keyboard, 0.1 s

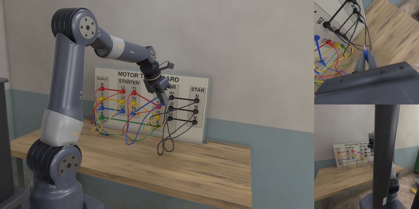R 44 257 1051, 39 87 31, 63 0 -78, 12. Base. Camera 503, 1 25 97, 100 -5 0

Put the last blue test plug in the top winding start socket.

> a3 r7 w18 q4 x12
